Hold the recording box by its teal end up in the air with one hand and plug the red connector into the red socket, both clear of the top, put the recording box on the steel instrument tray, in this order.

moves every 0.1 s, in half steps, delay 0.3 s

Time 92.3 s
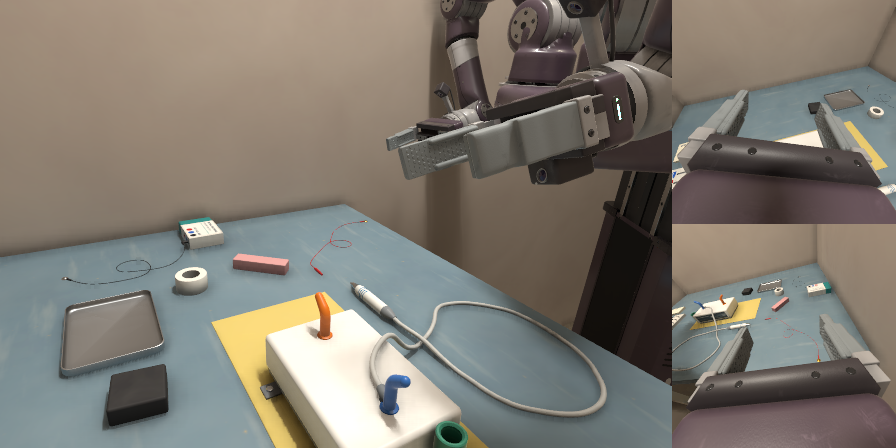C521 R540540468420523445445505583094e576463524 L520515325408525470476527593094e566435327

hold
R492502497506496499500
R476506492517492498500
R457514487532484495500
R442520480545478495500
R432522477551474494500
R432520477553474493500
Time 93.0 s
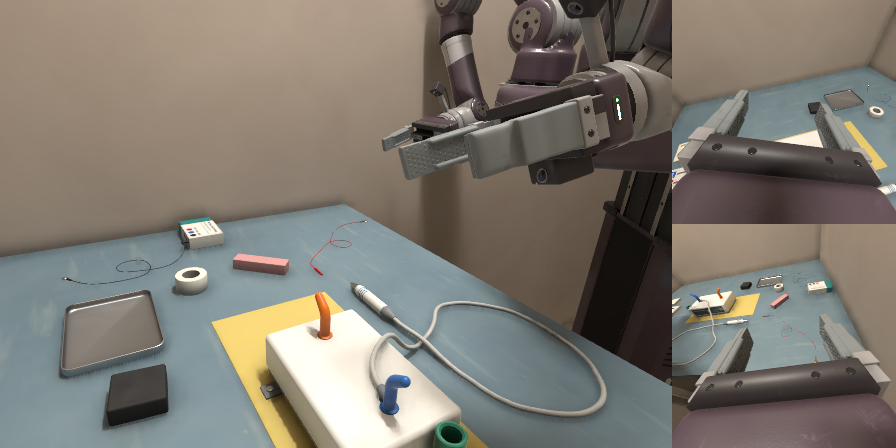C521 R537541467422529444441499581094e572461521 L520515325408524470476527593094e566435327

R432520480555474492500
R432520483555474492500
R432520483553476493500
R432518483553476493500
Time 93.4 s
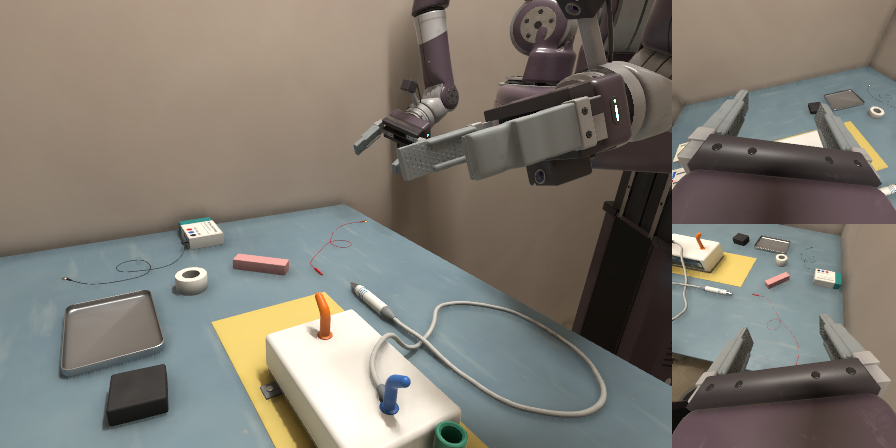C521 R522546462435553445426475563094e555449502 L519515325408525470476527593094e566435327

R432518483552474492500 L502498501
R434516484552474492500
R441514487546478493500
R458510492535484494500
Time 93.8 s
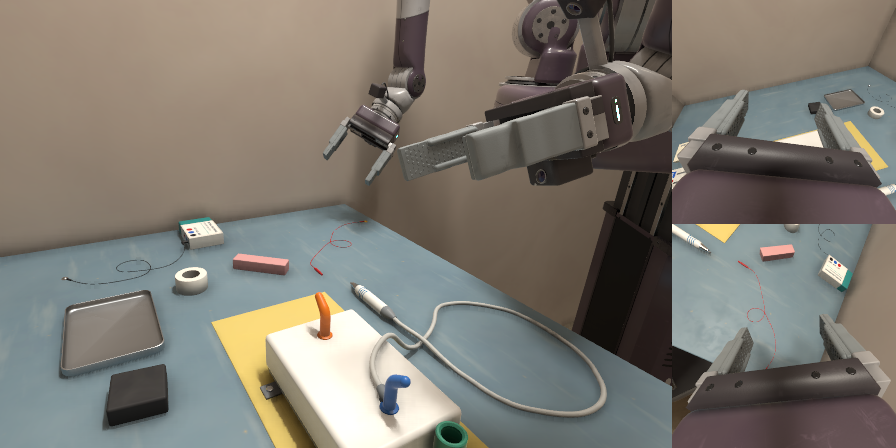C521 R508552459448575459415460534094e548440482 L519515325408525470476527593094e566435327

R477504497520492498500
R493500499
R502498501503500500500
hold
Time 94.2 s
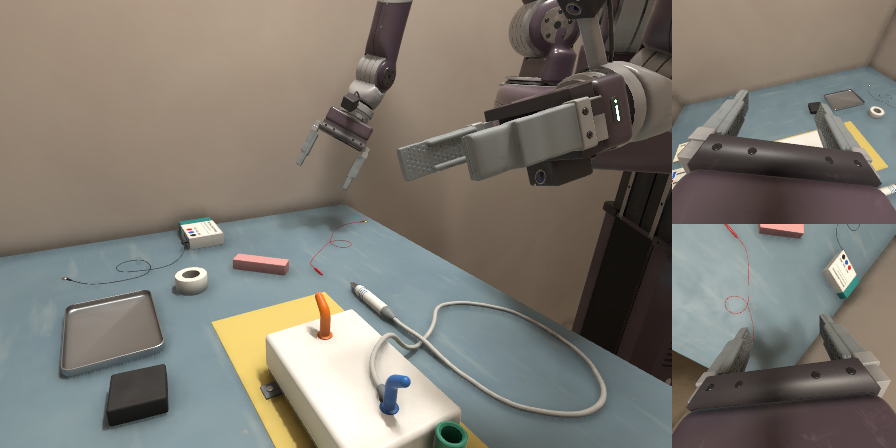C521 R496555456457587476410458508094e544439470 L519515325408525470476527593094e566435327

hold
hold
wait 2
R503500505
hold
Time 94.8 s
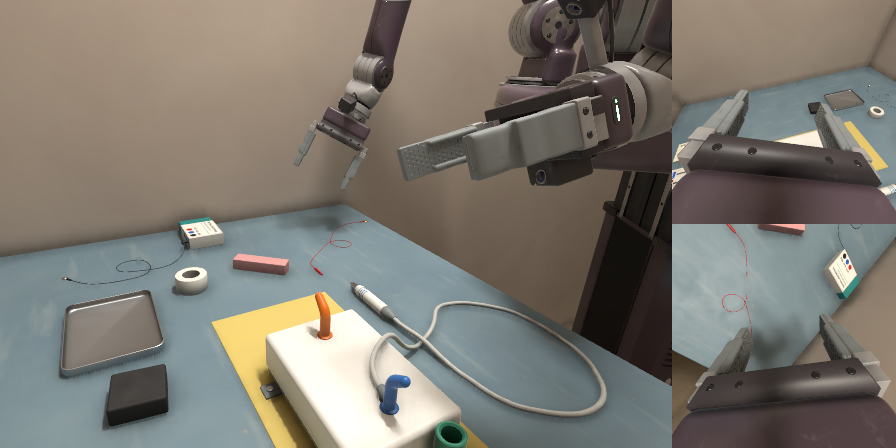C521 R496555456457588478410458507094e544439468 L519515325408525470476527593094e566435327

hold
hold
B501500502
B509498511
B523495528
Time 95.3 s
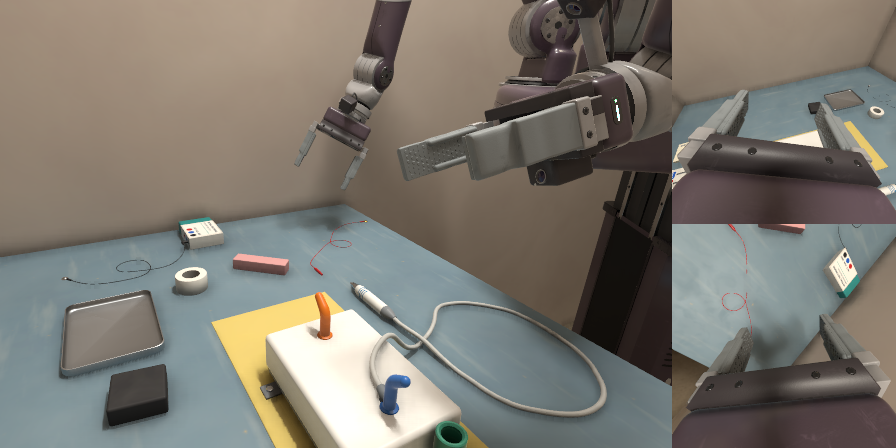C521 R496555456457588478410458507094e544439468 L519515325408525470476527593094e566435327

B537493545
B546492557
B550491561
B549491559
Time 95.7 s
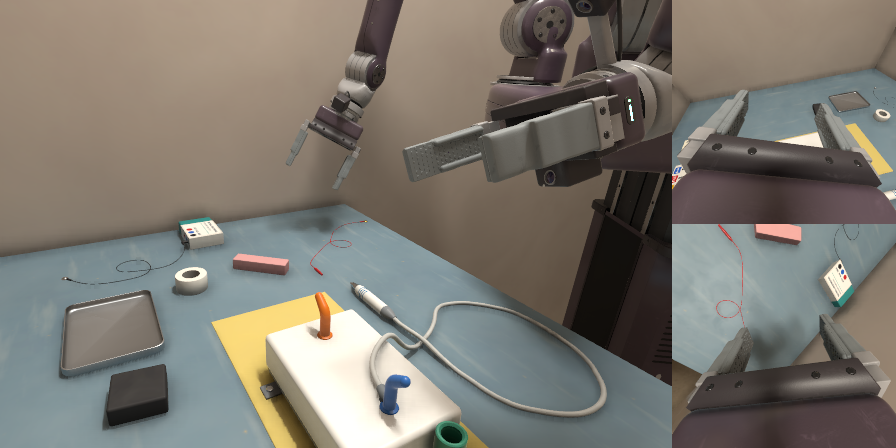C521 R490554452458587476410457502094e538439467 L520514322410524465471526592094e566435327

B541492550
B528495535
B513498517
hold
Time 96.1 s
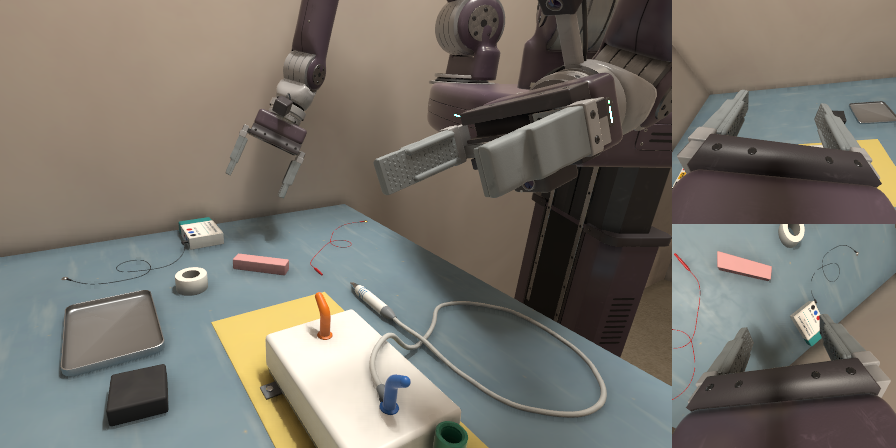C521 R463556437464588469410458487094e511439460 L516515314417525450456527586094e562435326

hold
R502498501
hold
hold
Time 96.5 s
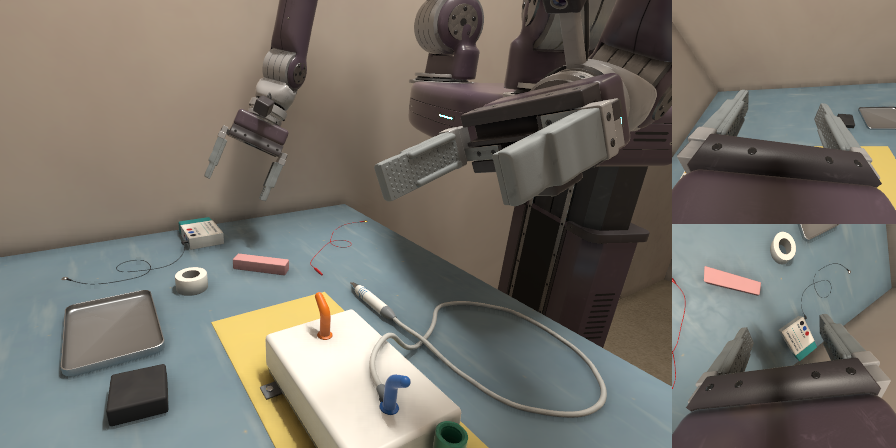C521 R459555431465588467411458482094e502439456 L517515311420524446452527583094e562435326

hold
hold
hold
R490508510511498499500
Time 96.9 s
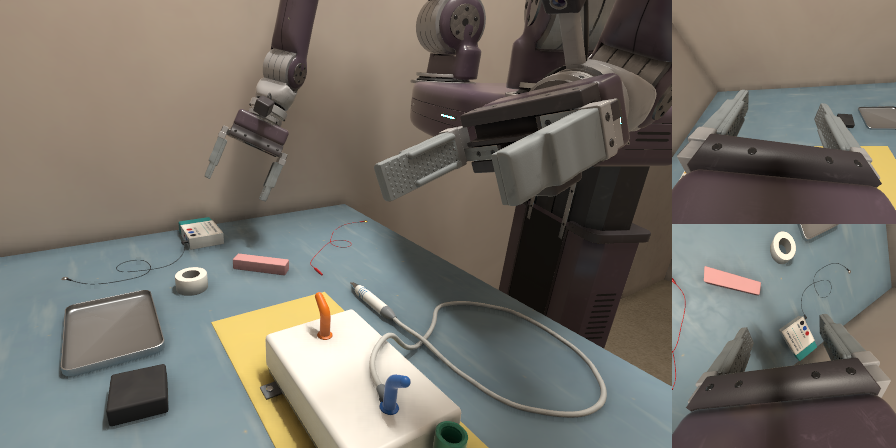C521 R458555431465588467411458482094e502439456 L516515311420525446452527584094e561435326

R475522519522494494495
R467526523527492491500
R466526524529492492500
R466524524531492493500
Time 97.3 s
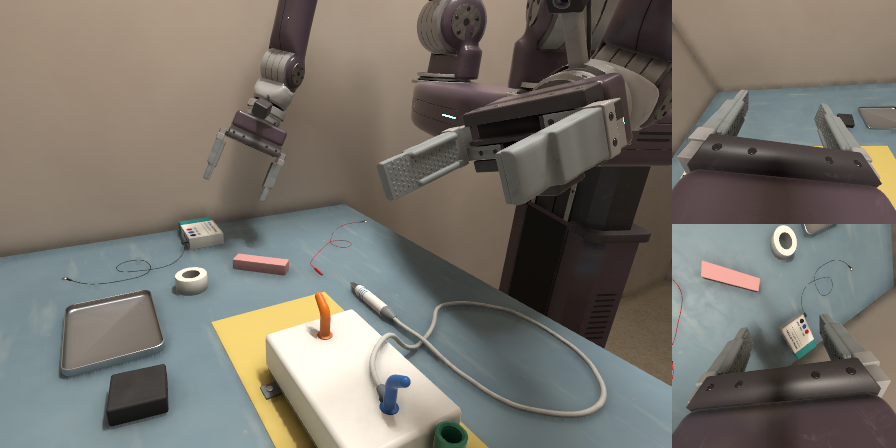C521 R457556433466590472411460479094e501440456 L517515311420524446452527584094e561435326

R467522523529492495500
R467522523529494495500
R470522522528494494500
R471520521526494493497
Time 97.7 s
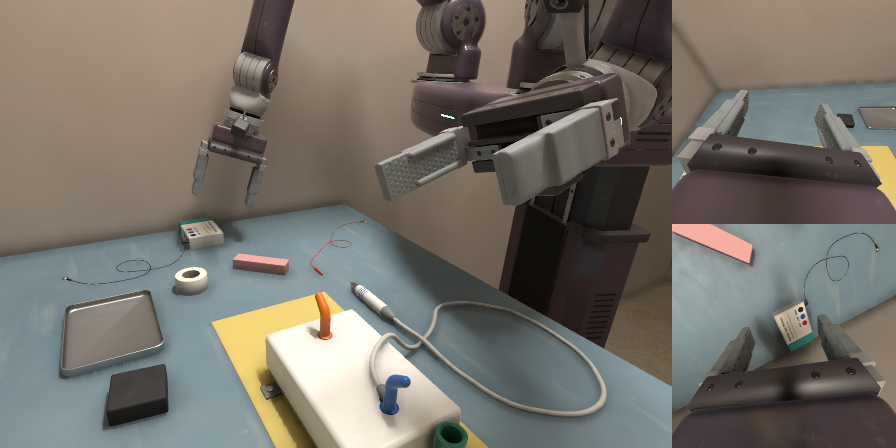C521 R450562437473596489411471466089e493443452 L517515311420525446452527584094e561435326

R468520521526492493500
R464522523531492493500
R462524526533490493500
R467520523529492495500
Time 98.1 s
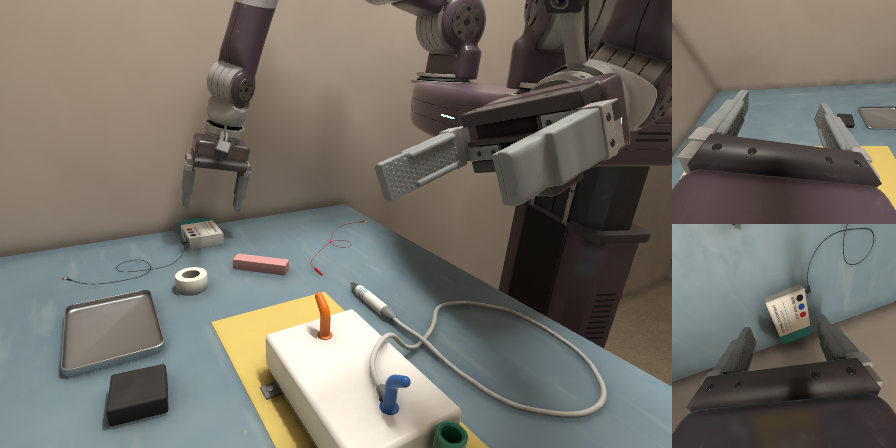C521 R443568442478597507411483457086e487449447 L517515311420525446452527584094e561435326

R478514516521494496500
R488506509
hold
R500498503502500501500
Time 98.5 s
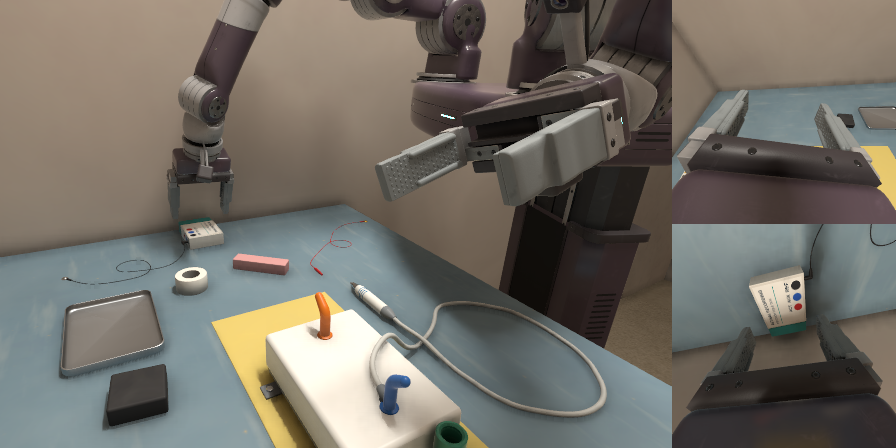C521 R436573447482595527414498449086e484460444 L517515311420525446452527584094e561435326

R502498501
hold
hold
hold
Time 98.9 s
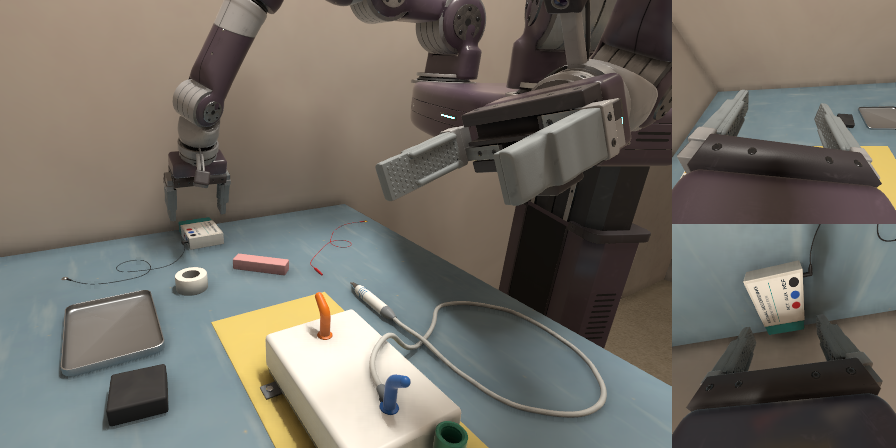C521 R435573447482594530414500449086e483463443 L517515311420525446452527584094e562435326

R501504506
R498512509499500502497
R496522512
R495526513
R495530513
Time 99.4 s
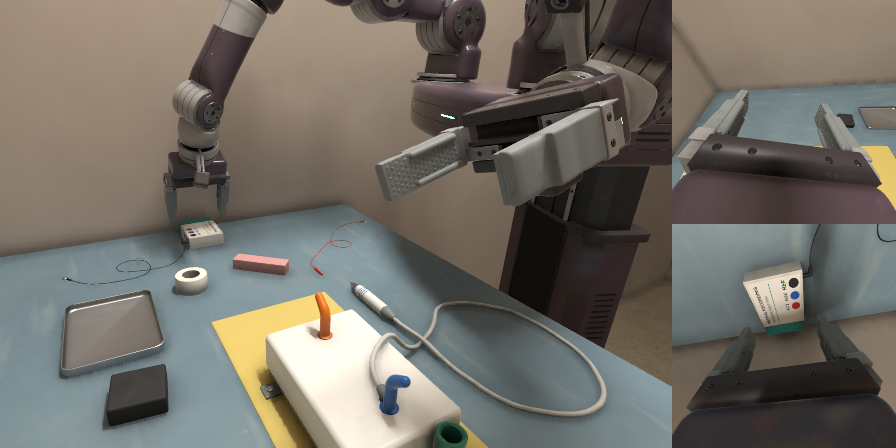C521 R435574447482594530414500449086e483463443 L517515311420525446452527584094e561435326

R495528513500500500497
R497522510
R499516507
R499510504
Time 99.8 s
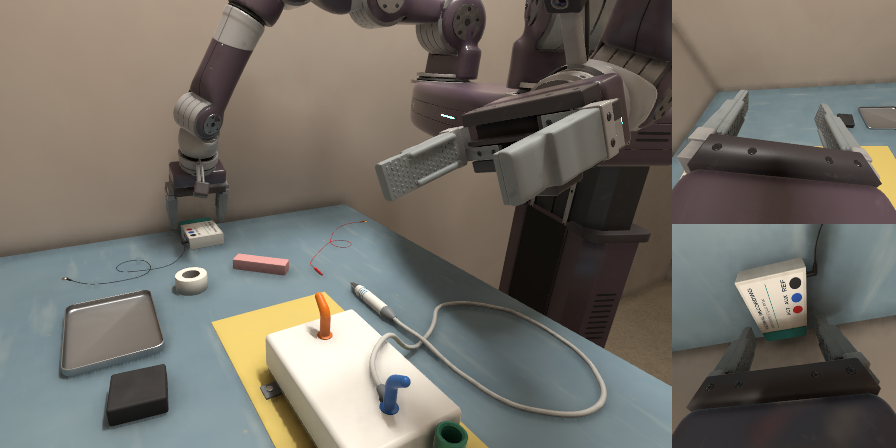C521 R433579450482594529414500449083e482468445 L517515311420525446452527584094e561435326

R499506504
hold
R500498503499500502497
R502498501
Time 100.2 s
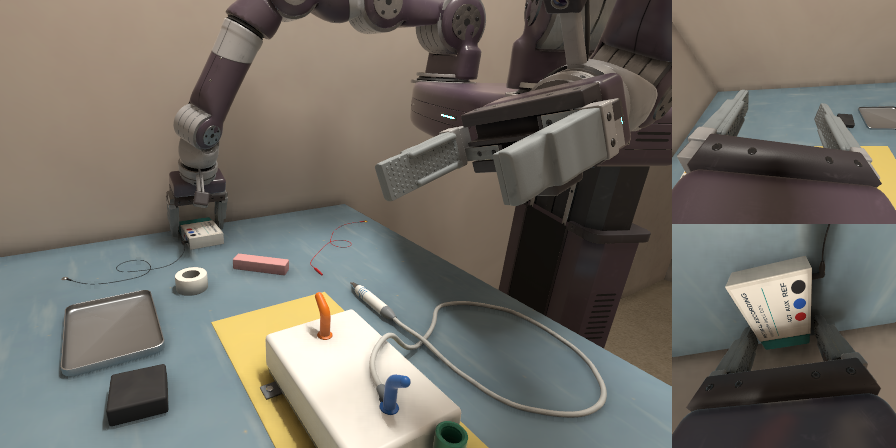C521 R433584451482594529414500449080e481472446 L517515311420525446452527584094e562435326

R502498501500500500460
R502500501500498500460
R502498501500498500490
R503498502500500500490
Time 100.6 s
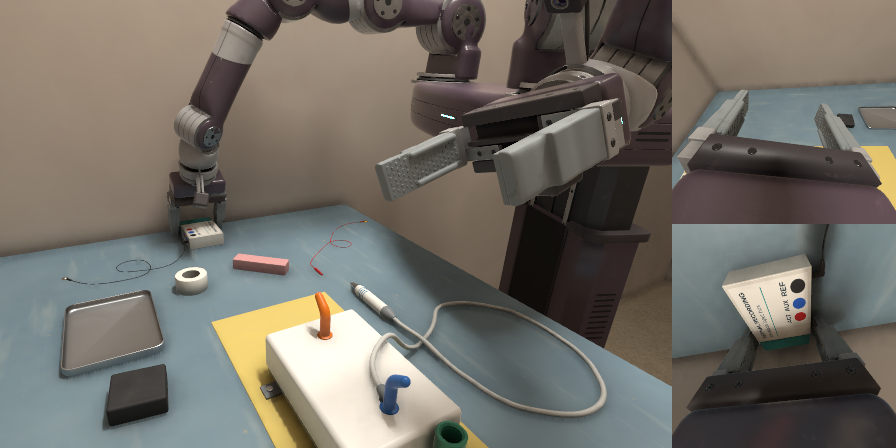C521 R432584451482594529414499449077e481472446 L517515311420525446452527584094e561435326

R502498501500500500490
hold
hold
hold
hold
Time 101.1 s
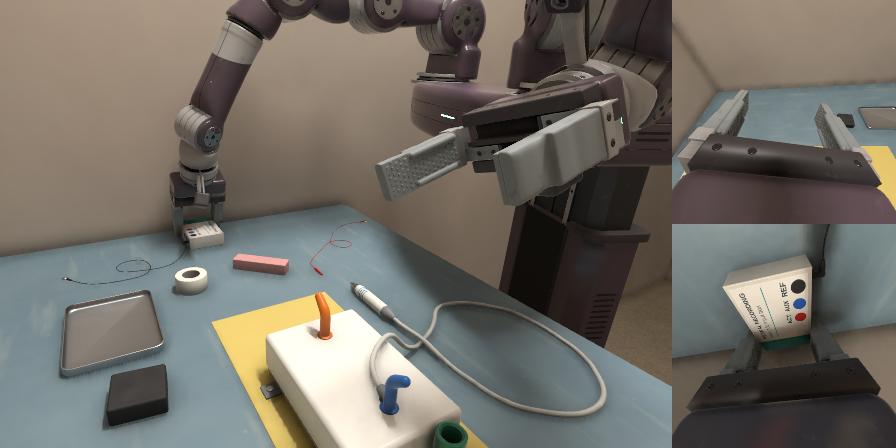C521 R432584451482594529415499448065e481472446 L517515311420525446452527584094e561435326

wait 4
R510482487
R519466472498498499500
R529456454499484494500
R535456439497468490500
R536468434495454486500
R532482439495448483500
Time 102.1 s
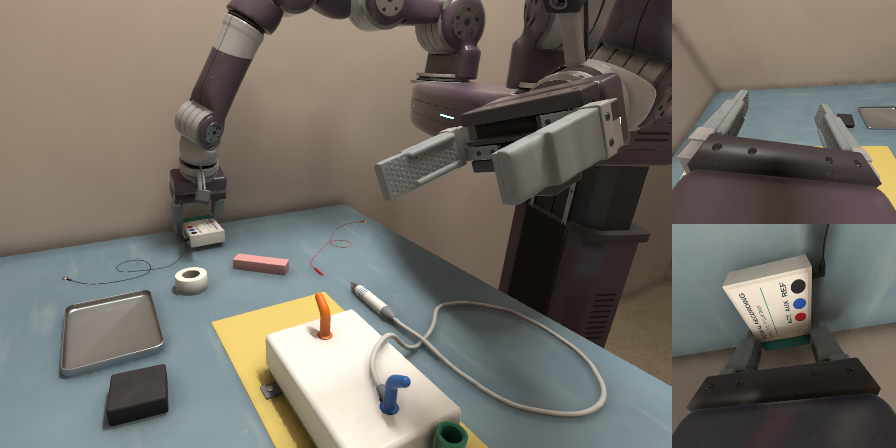C521 R434581448482594529415499448065e482469444 L517515311420525446452527583094e561435326

R528490441495444483500
R527490443493444487500
R529492444491442488500
R528492441493442489500
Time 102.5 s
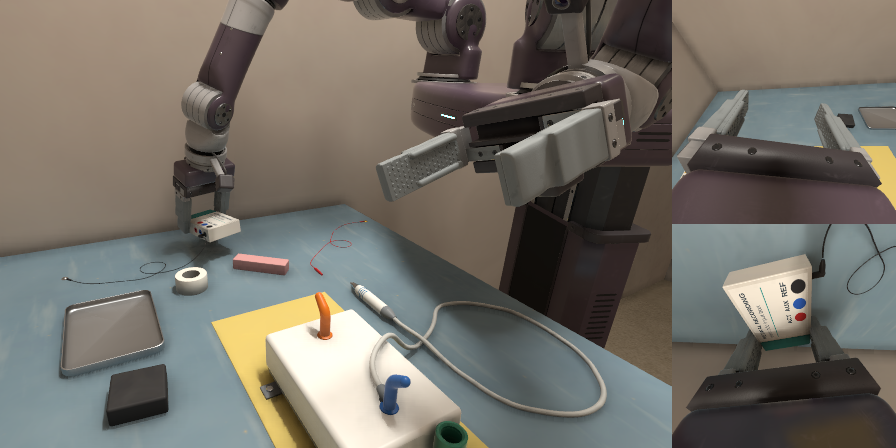C521 R441574435482596521435505425065e486461438 L517515311420525446452527584094e561435326

R528492441493442492500
R528492441492442494500
R528494441491442495500
R528496441491442498500
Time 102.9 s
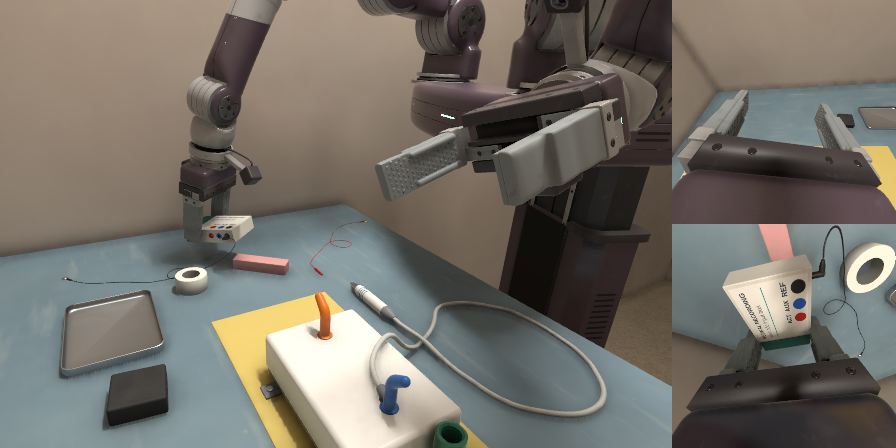C521 R446573422484598510471505404065e489458434 L517515311420525446452527584094e561435326

R527498443490442500500
R527498443490442500500
R528498441490442503500
R528498441491442505500
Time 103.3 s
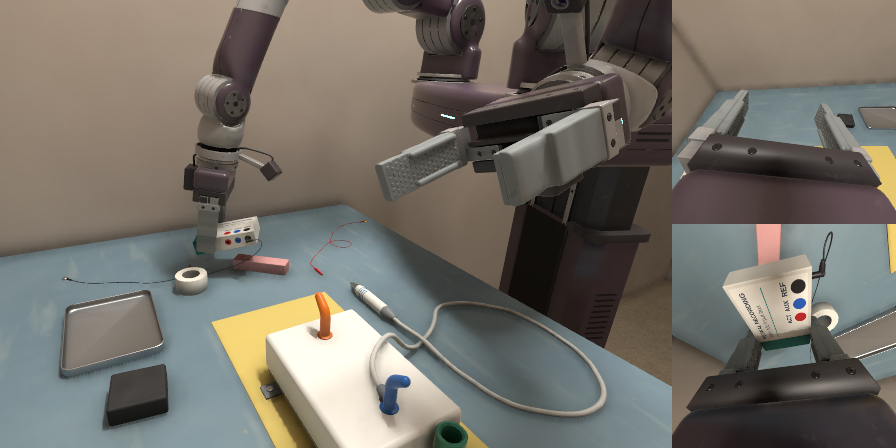C521 R452572410485599499514501401065e492456430 L517515311420525446452527584094e561435326

R528500441489442507500
R528500441490442510500
R527500443490444510500
R528502441490444513500
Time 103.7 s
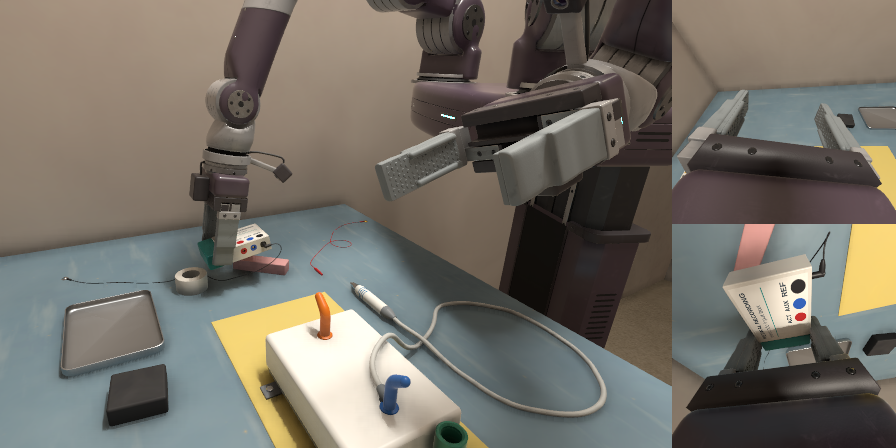C521 R457572397486598487553496415065e495456426 L517515311420525446452527584094e561435326

R526512441489446514500
R523524447490450513500
R516534467493466509500
R507536485496484505500
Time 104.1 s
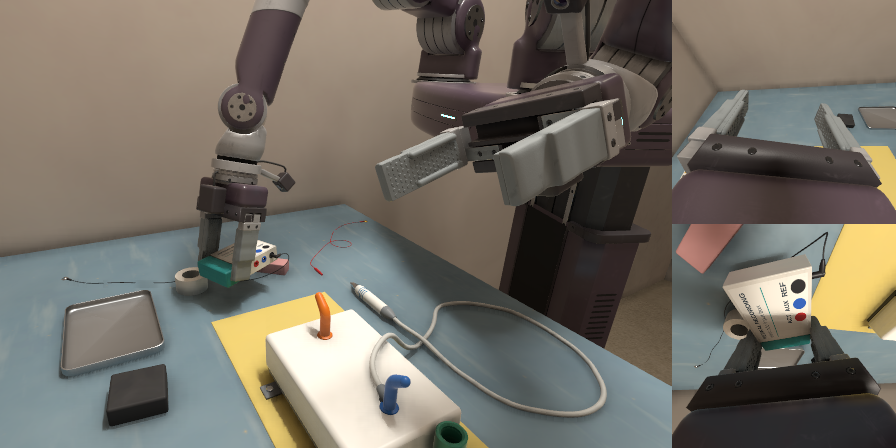C521 R463573384487596475583496444065e498458422 L517515311420525446452527584094e561435326

R502532497
R502522501499500502515
R502510501499500502500
hold
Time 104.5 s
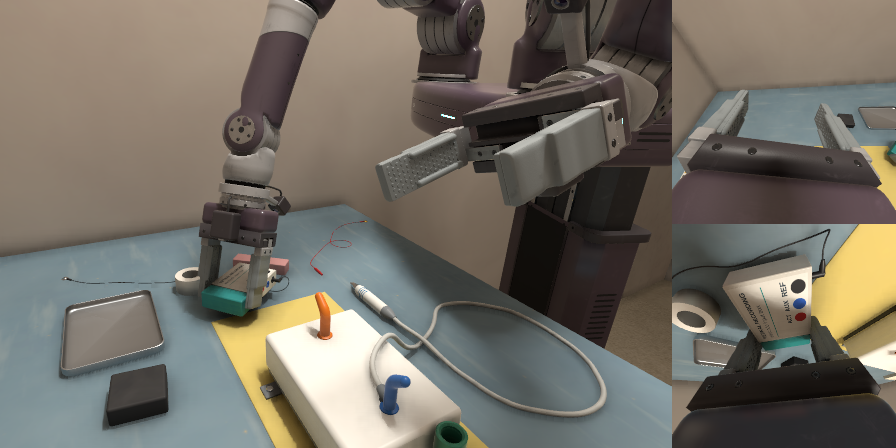C521 R466581377489594468594500467065e500467419 L517515311420525446452527584094e561435326

hold
hold
hold
R502476507 L488502516497506490500
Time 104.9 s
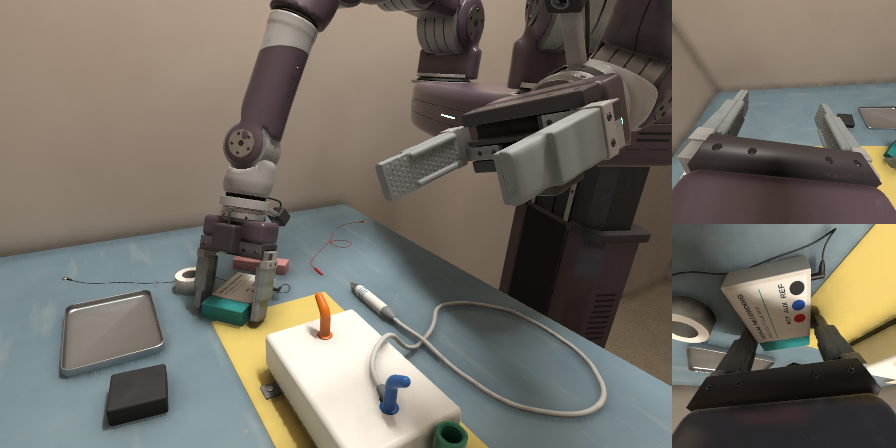C521 R466584376488594467595500467080e500470419 L517515311420525446452527584094e561435326

R506452512500502500500 L474506530494512478500
R513434523502514494500e502466504 L457512548491520465500e444458555
R520432533503530487500 L447518558489526456500e442448584
R526450538505544481500 L446522562489530453500e452448597
R530474536507552478492e501468498 L448524561487532455497e461456589
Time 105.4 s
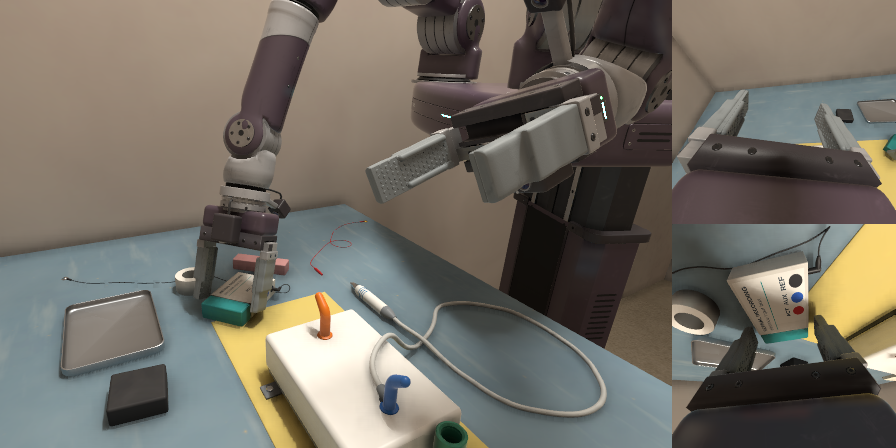C521 R466579377488594467594500467080e500465420 L514516314419530449458532585094e557433328

R531494535508554476500 L450530557487534455500
R531496535507556478488 L452532554485536455500
R528492535508558481500 L455530554485538458500
R528494535509558482492 L458532554486538459500
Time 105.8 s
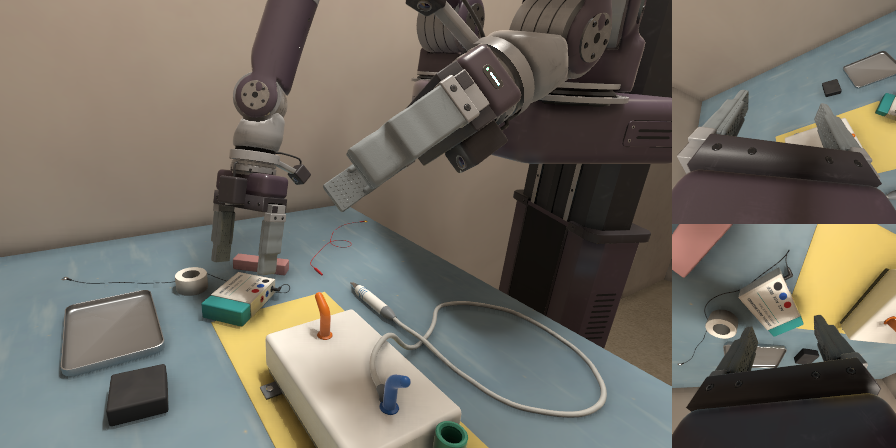C521 R471569384491596473580491441076e502453422 L502521326423551461489549587091e546423346

R530496536509556482500 L461534553485538460500
R528498535510558485492 L461536550484540462497
R527498534508558486500 L462538549487542462500
R527500534507558488492 L463540547488544463500
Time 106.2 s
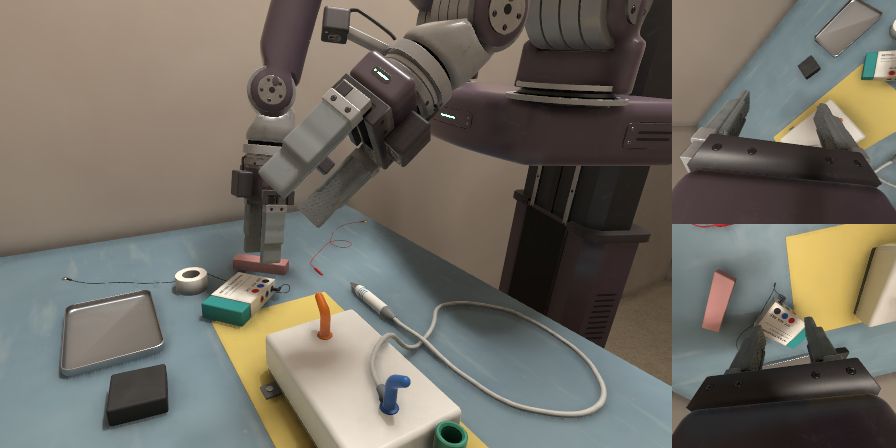C521 R477568390495598481547486413056e503449422 L492528336434571474528555579091e538420357

R527502534507560491500 L466540547489546466500
R528502535509560492492 L466542547492546468500
R528504535508560493500 L467544545495546468500
R527506534507560495492 L467544545495546468497
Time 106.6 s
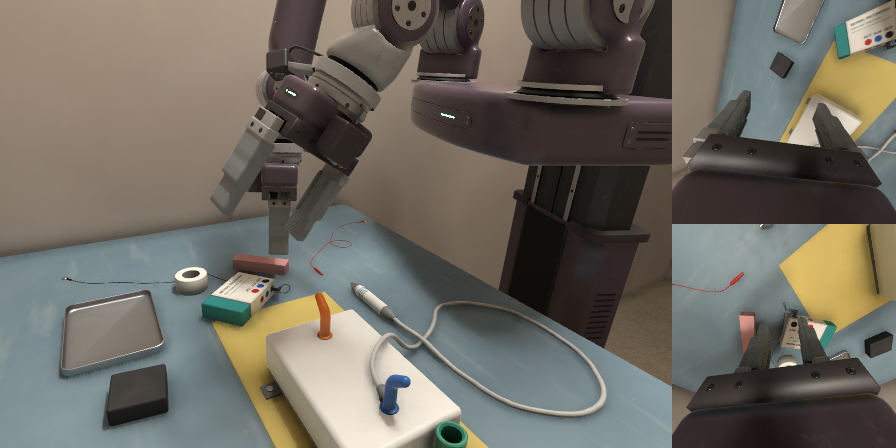C521 R482568397499599488505488401040e504446422 L483537346450585483565549558088e528422362

R528508532505560497500 L468546544496548469500e452544516
R528508532505560497500 L470548542499548469497e450554515
R527508534505560497500 L471550543503548470500e452558513
R525510533504558498500 L473550545509548472500
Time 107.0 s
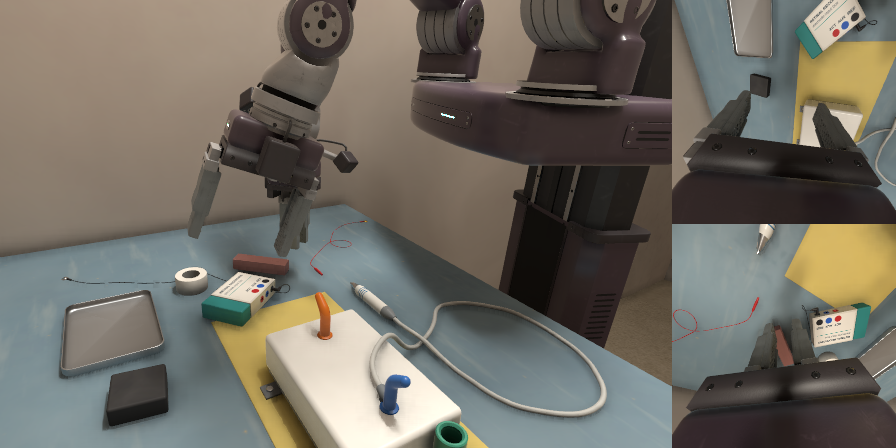C521 R488569404500600494462494408024e505445422 L475547355469595492590532529088e517428366

R522520527503550500500 L475552542517546475500
R518528522503540500500 L479550537526542480500
R513532515503524500500 L485548532531534483500
R508530506 L489544527529524489500
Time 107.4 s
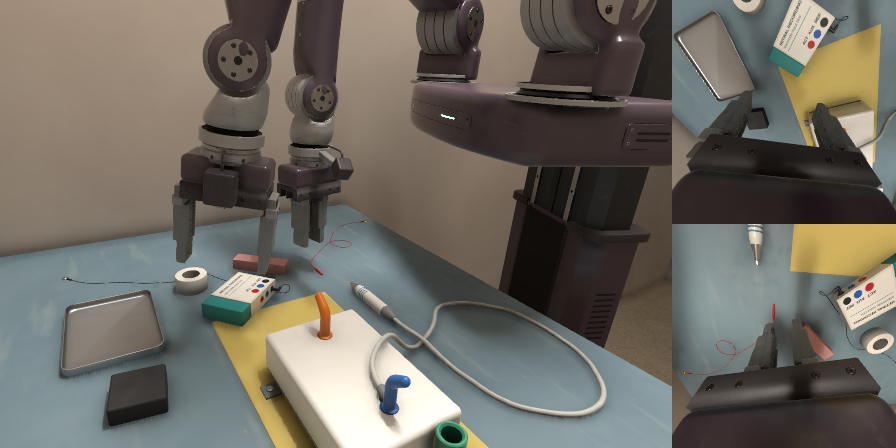C521 R493571411500600498426498433024e505445422 L469558364491600502599509495085e507441368

R503518502502502501500 L498538519519512495500
R502504501 L501530511508504499500
R503498502500500500500 L503516505
hold
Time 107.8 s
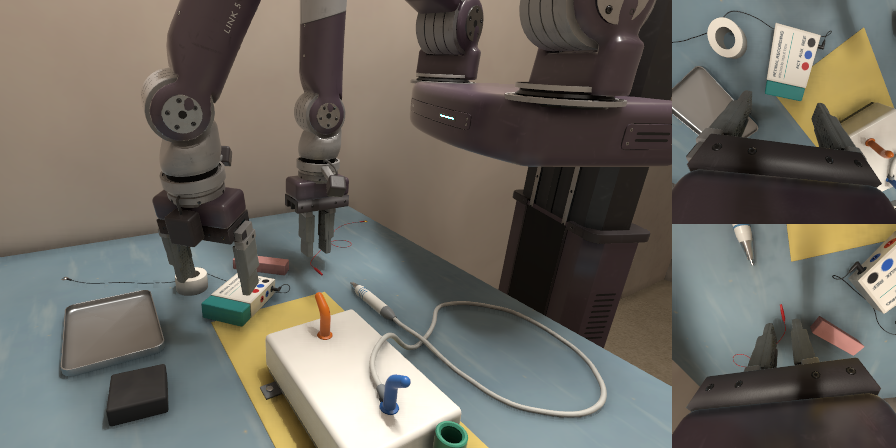C521 R496578414500600500414500449024e504451420 L465568370507597521595499470085e499456365

L502498501
hold
hold
hold
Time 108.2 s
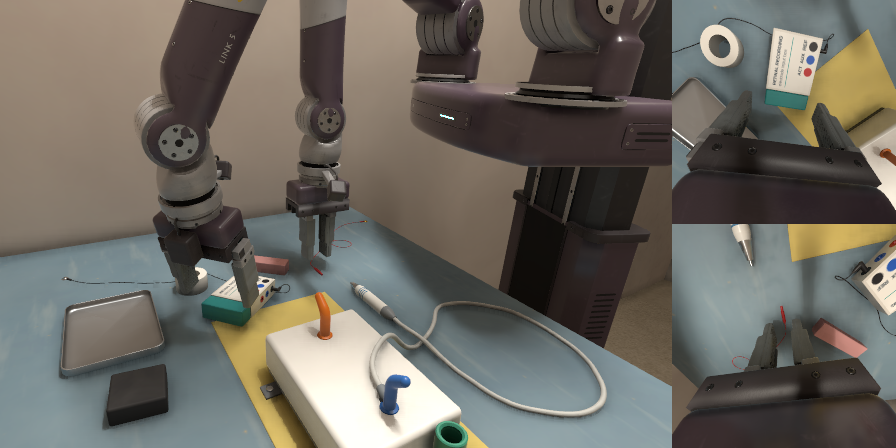C521 R496578414499600500414499449024e503452420 L465573372508597525595500468085e498460365

hold
L503496502
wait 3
R500506503500500500497 L504506501
R500512503 L506516502500500500497
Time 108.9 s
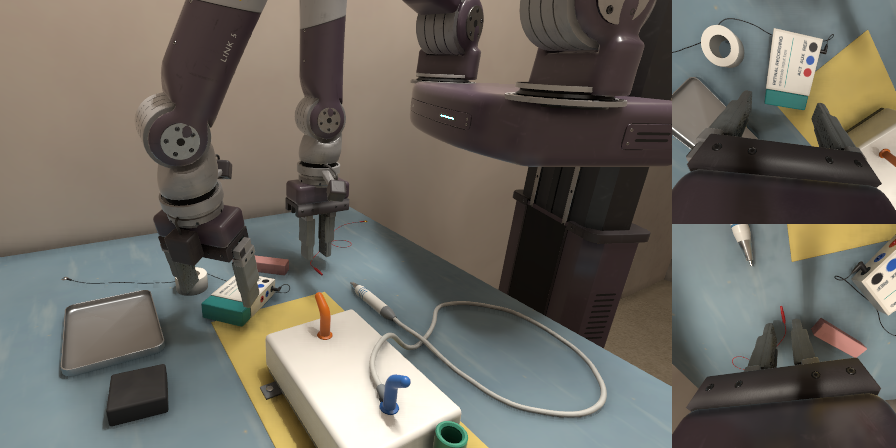C521 R496578414500600500414499449024e503452420 L465572372508597525595500468085e498460365

R500520500 L506528502
R500524500500500500496 L506534502498500499500
R502522501 L506530505
R502514501497500500497 L505520507499500502496
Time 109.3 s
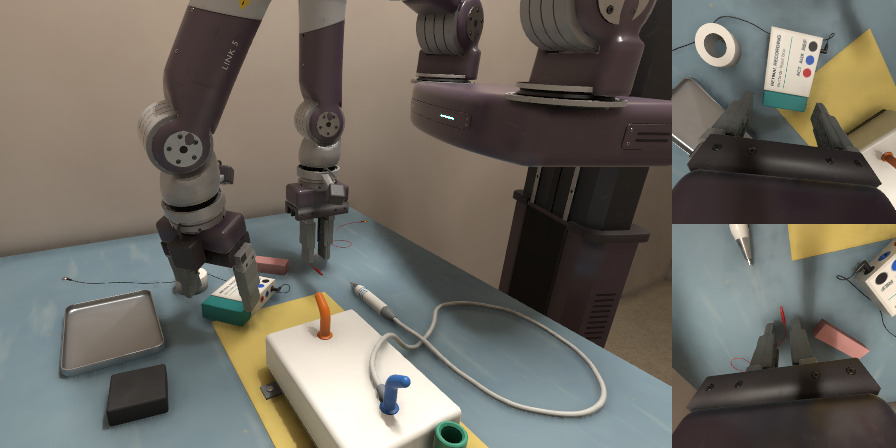C521 R495580414500600500414500449021e503453419 L465575372508597525595500468082e497462365

R502510501 L503512505
R502504501 L503506505
R502502501500500500500
L502500501
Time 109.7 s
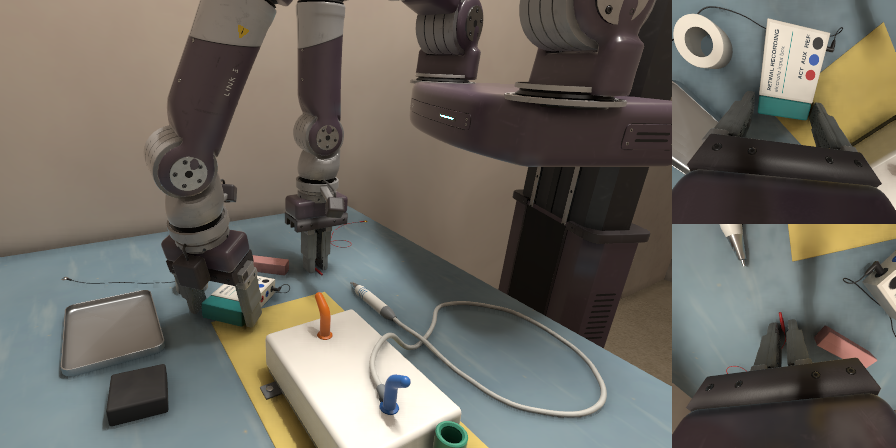C521 R495585414500600500414500449014e502458419 L466581372509597524595499468078e496467365

hold
R502500501500500500486 L502498501500500500460
L502498501500500500460
L502498501500500500460
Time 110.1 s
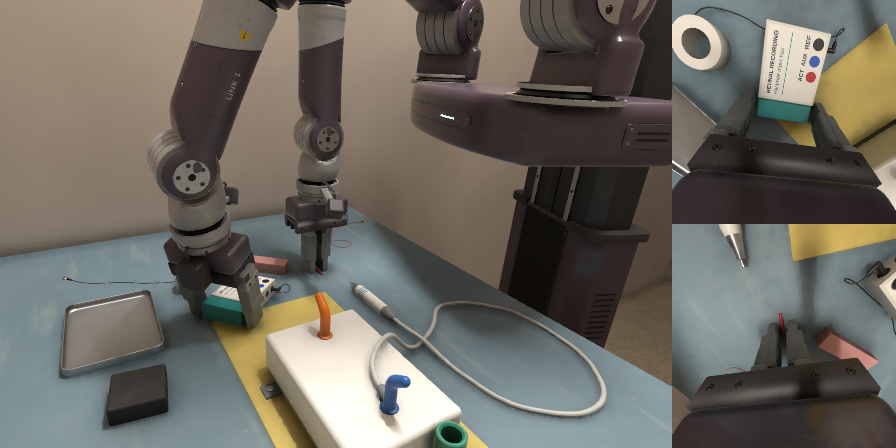C521 R495585414500600500414500449014e503459419 L466582373509597524595500468078e496468365

L502498501500500500490
L502498501500500500490
L502498501500500500490
hold
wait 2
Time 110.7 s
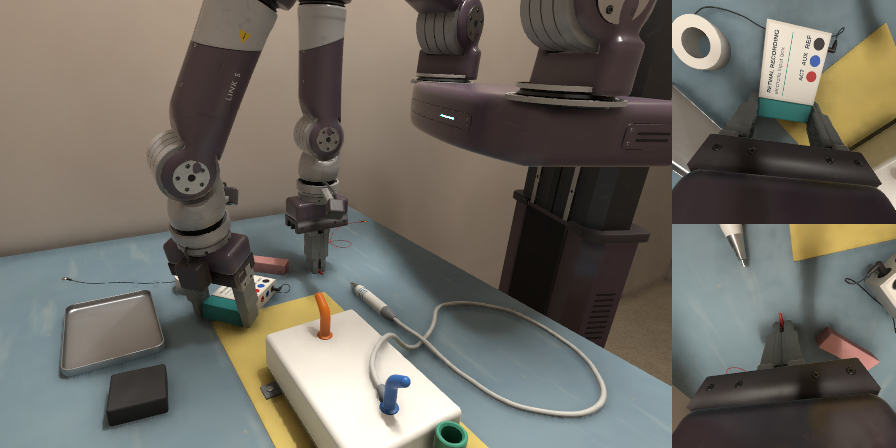C521 R496585414500600500414500449004e503459419 L466582373509597524595500468065e496468365

hold
R499476502 L502484501
R498454499498504499500 L500468500500498500500
R495438491498522496500 L496450499503488500500
R490438484497542490500 L493442499507478501500
R484452478495552486500 L488452499510472500500
R481470472495558483500 L485470496513466500500
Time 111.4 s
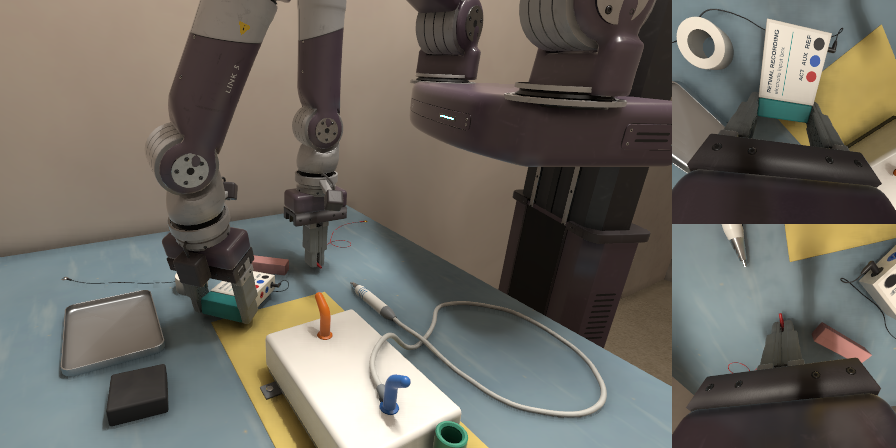C521 R495581413500600499413500450004e503454420 L466579373508597524595500468065e497465365

R479480471497558485500 L484480495513464500500
R479480471495558486500 L484482495512464501500
R481480472494558488500 L484482495512464501500
R481478472494558488500 L485482496512462501500
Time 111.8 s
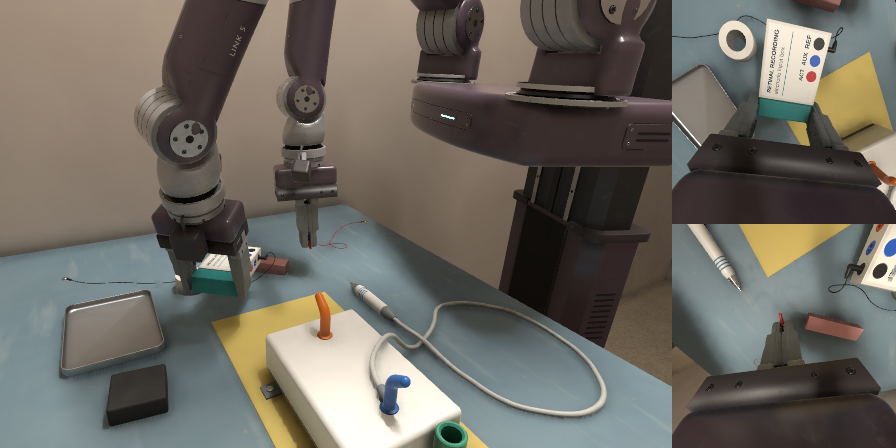C521 R492571409508600496402507484004e503447424 L463570372502595531599501488065e499458362

R478480473495558486500 L487484495512462501500
R477480472494558485500 L485484493512464501500
R477480472494558485500 L487486495510470500500
R478480473495558486500 L488488496509474502500
